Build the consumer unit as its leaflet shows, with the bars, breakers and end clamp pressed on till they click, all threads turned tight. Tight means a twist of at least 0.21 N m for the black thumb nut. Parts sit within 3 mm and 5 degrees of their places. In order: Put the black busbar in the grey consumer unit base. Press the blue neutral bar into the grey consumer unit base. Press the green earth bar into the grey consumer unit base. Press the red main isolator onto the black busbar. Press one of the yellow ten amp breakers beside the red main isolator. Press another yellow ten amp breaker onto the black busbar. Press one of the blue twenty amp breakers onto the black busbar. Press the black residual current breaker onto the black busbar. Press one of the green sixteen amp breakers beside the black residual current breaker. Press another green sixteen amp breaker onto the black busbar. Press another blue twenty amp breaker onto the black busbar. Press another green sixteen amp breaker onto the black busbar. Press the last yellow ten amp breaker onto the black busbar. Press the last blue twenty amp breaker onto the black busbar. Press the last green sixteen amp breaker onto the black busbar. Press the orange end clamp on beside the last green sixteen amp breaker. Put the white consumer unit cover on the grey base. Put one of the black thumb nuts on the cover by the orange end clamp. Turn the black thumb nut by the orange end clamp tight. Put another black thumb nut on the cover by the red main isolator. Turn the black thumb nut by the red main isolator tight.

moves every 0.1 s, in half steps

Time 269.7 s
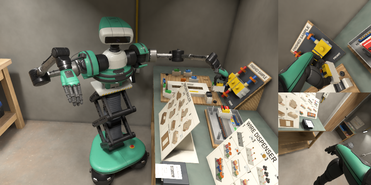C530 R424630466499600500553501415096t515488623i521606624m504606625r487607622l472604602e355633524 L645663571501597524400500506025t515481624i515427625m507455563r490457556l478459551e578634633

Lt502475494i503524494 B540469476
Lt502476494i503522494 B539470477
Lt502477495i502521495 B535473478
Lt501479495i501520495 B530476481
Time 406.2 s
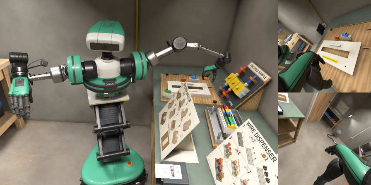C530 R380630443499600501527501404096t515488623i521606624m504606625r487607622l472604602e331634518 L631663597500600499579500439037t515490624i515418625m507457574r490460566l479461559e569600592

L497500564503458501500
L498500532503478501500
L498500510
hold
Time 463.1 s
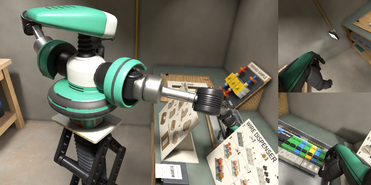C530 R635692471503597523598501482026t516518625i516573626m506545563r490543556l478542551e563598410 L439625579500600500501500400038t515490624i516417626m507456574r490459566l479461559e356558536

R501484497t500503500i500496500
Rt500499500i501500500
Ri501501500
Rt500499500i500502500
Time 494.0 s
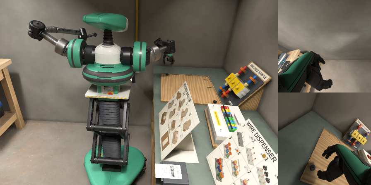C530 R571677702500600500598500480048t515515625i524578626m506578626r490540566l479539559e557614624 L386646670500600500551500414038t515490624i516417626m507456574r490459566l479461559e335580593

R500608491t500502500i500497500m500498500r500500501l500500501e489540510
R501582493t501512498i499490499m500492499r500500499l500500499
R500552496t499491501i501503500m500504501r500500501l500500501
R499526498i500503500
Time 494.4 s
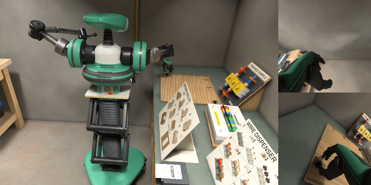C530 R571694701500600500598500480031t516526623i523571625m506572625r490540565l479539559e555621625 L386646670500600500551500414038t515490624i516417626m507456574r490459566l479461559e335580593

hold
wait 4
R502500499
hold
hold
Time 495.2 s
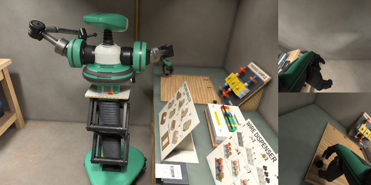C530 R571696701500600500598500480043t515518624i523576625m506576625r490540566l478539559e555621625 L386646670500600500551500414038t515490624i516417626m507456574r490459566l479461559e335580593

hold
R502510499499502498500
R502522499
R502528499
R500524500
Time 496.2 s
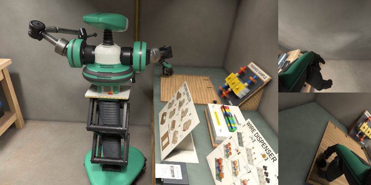C530 R572702701500600500598500479043t515518624i523576625m506576625r490540566l478539559e553624626 L386646670500600500551500414038t515490624i516417626m507456574r490459566l479461559e335580593

Rt500512500i500489500m500489500
Ri500489500m500489500
Rt501513497i500495499m500495498r500500499l501500499
Rt503530489i498487496m499487495r500500497l501500498
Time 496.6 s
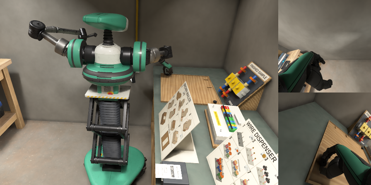C530 R572702701500600500598500479021t515531623i524567625m506566624r490540565l479539559e553624626 L386646670500600500551500414038t515490624i516417626m507456574r490459566l479461559e335580593

Rt506541479i497479492m499482491l501500497
Rt506541477i497475490m499479490r500500497
Rt505534483i498477491m499483492r500500497l501500497
Rt503526489i498481494m499487495r500500497
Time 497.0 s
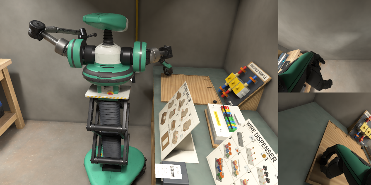C530 R572702701500600500598500479017t515534623i525567625m505564624r490540561l479539556e553624626 L386646670500600500551500414038t515490624i516417626m507456574r490459566l479461559e335580593

Rt502520492i498486496m500490496r500500497l500500498
Rt502516494i497490497m501494498r500500497l500500498
Rt501512496i498492498m501496499l500500498
R499486498t501509497i498493498m500497499r500501498l500501498
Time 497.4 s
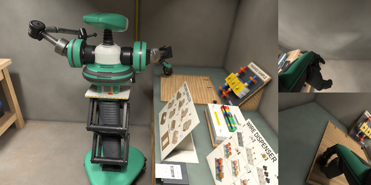C530 R572702701500600500598500479018t515532623i524567625m506564624r490540558l479539553e553624626 L386646670500600500551500414038t515490624i516417626m507456574r490459566l479461559e335580593

R500464500t500508498i499491498
R502432499500498500500t501510497r500501499l500501499
R503402496500494500500t501513496i499490497m500495498r499501499l500501499e528448481
R504380491500486500500t501514495
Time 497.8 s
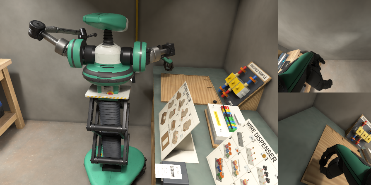C530 R572686700501600500598499482019t515531623i524566625m506564624r490541557l478541552e557618624 L386646670500600500551500414038t515490624i516417626m507456574r490459566l479461559e335580593

R510370484500478500500t502517495i498489497m500494498r500501499l500501499
R516382474498464501500t503521492i498488496m500493497r500502499
R522404464498448501500t503525490i498485495m500490496
R526438455498432501500
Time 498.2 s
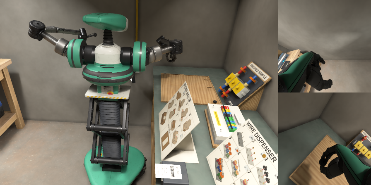C530 R575666696500600500600500505018t515532623i524566625m506564624r490543556l478541551e568609611 L386646670500600500551500414038t515490624i516417626m507456574r490459566l479461559e335580593

R530472449500422500500t503525491i498483495m500489496
R531494446500418500500t503524491i497484495
R533500445500418500500t503523492m500490497
R532500448500418500500t503520493i497488496m500492497
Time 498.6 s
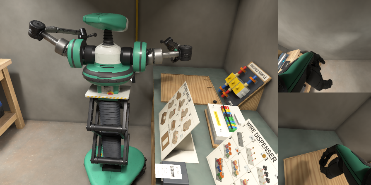C530 R582662684500600500578500563018t514532623i524566625m506563624r490543556l478541551e579611587 L386646670500600500551500414038t515490624i516417626m507456574r490459566l479461559e335580593

R532500448500418500500t503517495i498490497m500494498
R532500448499416498500t502514496i499491497m500496498
R534500447500416500500t501512497i499492498m500497499
R534500447500418500500t501511497i499493498e496518435
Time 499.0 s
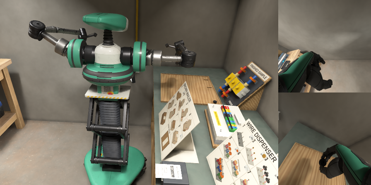C530 R588662673500600500529500596019t515531624i524566625m506563624r490543556l478541551e581615567 L386646670500600500551500414038t515490624i516417626m507456574r490459566l479461559e335580593

R534502447500422500500t501511497i499492498m500497499e494518454
R529500456500430500500e495516473
R521498467500446500500
R514500479500466500500
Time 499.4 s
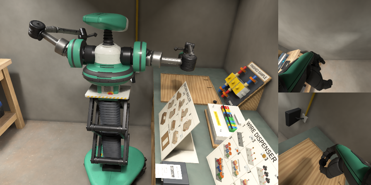C530 R592662665500600501489499599019t515531624i524566625m506564624r490543556l478541551e581618560 L386646670500600500551500414038t515490624i516417626m507456574r490459566l479461559e335580593

R506502490500484500500t501509498i498493498m500498499
R501500497t501507498m500499499
hold
Rt501508498
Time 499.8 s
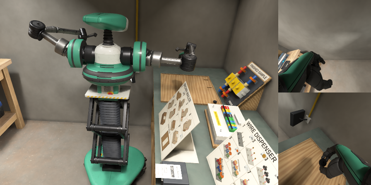C530 R593662664500600501482499598019t515530624i523566625m506564624r490543556l478541551e581618559 L386646670500600500551500414038t515490624i516417626m507456574r490459566l479461559e335580593

Rt502511497i499492498m500497500 B496500497
Rt502514496i499491497m500496499 B485499489
B469498478
R502496490500500500500i499490497 B454498468
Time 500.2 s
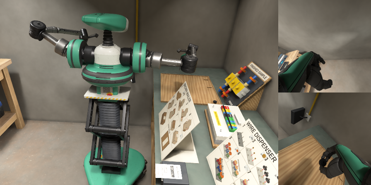C530 R597663653500600500485500599019t515531624i524566625m506563624r490543556l478541551e580618550 L390647667500600499548499412038t515490624i516417626m507456574r490459566l479461559e336580591

B444498462
B442498460
R497496495 B447497463
B458498470
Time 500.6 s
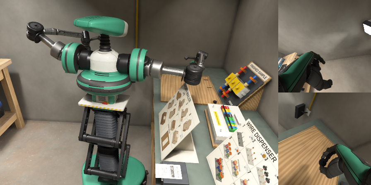C530 R604662610500600501496499600019t515531624i524565625m506563624r490543556l478541551e577618514 L401646647500600501538500407038t515490624i516417626m507456574r490459566l479461559e338580581

Rt501512497i498491498 B474499481
B488499491
B488497491
Rt502511497i499492498m500498500 B475494482
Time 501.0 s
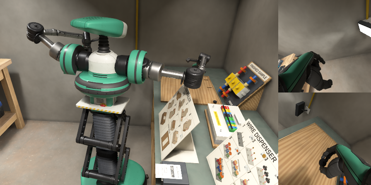C530 R606663601500600500500500600019t514531624i523565625m506563624r490543556l478541551e575618501 L404647645500600499535499406038t515490624i516417626m507456574r490459566l479461559e339580577

Rt502510498 B459491470
Rt501509498i499493498 B447488462
Rt501507498i499494498m500499499 B442487459
Rt501506499i499495499m501500500 B445488461
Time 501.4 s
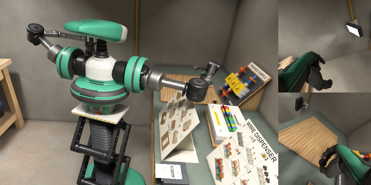C530 R612662559500600501511499599019t514530624i524566625m506564625r490543556l478541551e571618469 L416646624500600500524500403038t515490624i516417626m507456574r490459566l479461559e344580568

Rt501505499i499496499r500500501l500500501 B455491467
Ri499495499 B469494477
Ri499496499l501500501 B485497488
Rt501504499r500499501l501499501 B492497493
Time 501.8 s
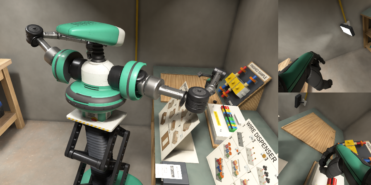C530 R613662539500600501516499599020t515530625i524566625m507564625r490543557l478541552e566618446 L420646615500600500519500402038t515490624i516417626m507456574r490459566l479461559e346580561

Rt501503499i499497499r500499502l501499502 B486493488
Rr500499502 B472487478
Rt501504499i499496499l500500502 B461483469
Rt501507498i499495499m499499499l500500501 B454481464
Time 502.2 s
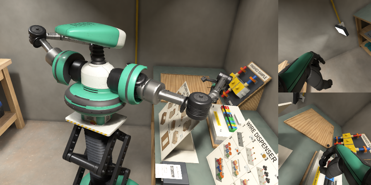C530 R616663517500600500523500597021t515529624i523566625m507564625r490542559l478541554e563618430 L429647606500600499512499401038t515490624i516417626m507456574r490459566l479461559e350580557

Rt501510498i499494499m499497499r500501499l500500499 B452480463
Rr500501498l500501498 B455481465
Rt501511497i499493498m500497499 B463484470
Rt501509498r500501498l500501498 B474489478
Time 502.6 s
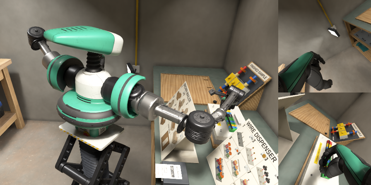C530 R617662481500600501532499595019t515531624i523566625m506564625r490542558l478541552e556618399 L439646587500600500503500400038t515490624i516417626m507456574r490459566l479461559e356580546

Rt501507498i500495498m500498499 B486494488
Rt501505499i500496499m500499500
Ri500495499l501500500
Rt501506498r499499501l501500501
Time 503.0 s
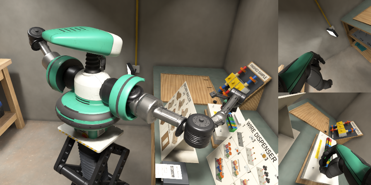C530 R616663477500600501533499594020t515530624i524566625m506564625r490543556l478542551e553618392 L440647586500600500502500400038t515490624i516417626m507456574r490459566l479461559e357580544

hold
hold
hold
Rt501508498i499494498m500497499r500501499
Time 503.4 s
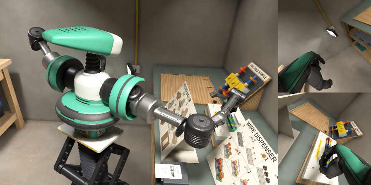C530 R616662477500600501533499594020t515530624i524566625m506564625r490542558l478542552e554618393 L440646585500600500502500400038t515490624i516417626m507456574r490459566l479461559e357580544

Rt501510498i499493498l500500499
hold
Rt502511497m500497498r500500499
R499504498t502510497
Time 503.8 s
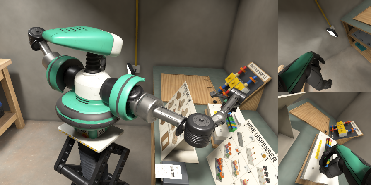C530 R616663477500600500533500594019t515530624i524566625m506564625r490543556l478542551e554618393 L440646585500600500502500400038t515490624i516417626m507456574r490459566l479461559e357580544

R500518496t502509498m500498499
R502538495
R503558492t501510497i498493498m500497499
R503568492
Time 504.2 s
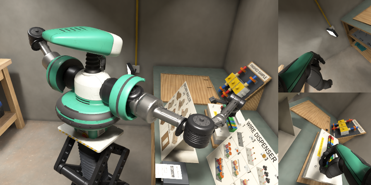C530 R617671476500600500533500594019t515530624i523566625m506564624r490543556l478542551e553618392 L440646585500600500502500400038t515490624i516417626m507456574r490459566l479461559e357580544

R501560493
R501544497
R500522500t502512497i499492498
Rm500496499
